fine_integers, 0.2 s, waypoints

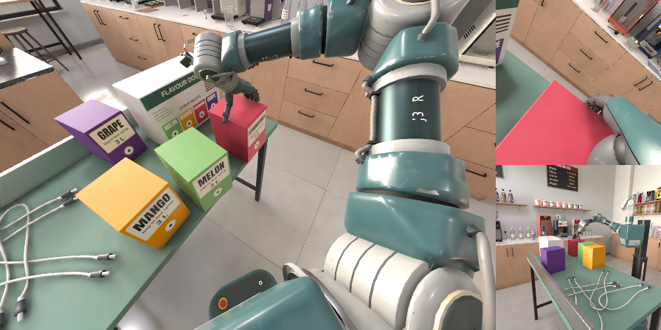R 588 -198 188, 1 -1 -100, 57 -82 1, 96, tips 19 -18 119, 22 122 115, 5 121 117, -12 121 113, -28 110 98. Base. Camera 125 -35 525, 55 -24 -80, -40 -92 0
58752,-19761,18761,29879,9369,136,9600,1859,-1815,11910,2180,12197,11469,493,12111,11724,-1221,12079,11304,-2799,10954,9838,0,0,0

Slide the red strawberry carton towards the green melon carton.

57016,-18412,18776,29966,9438,-32,9600,1889,2578,12563,2068,8865,12487,464,10197,12125,-1252,11391,11586,-2801,10958,9835,22,-8,1
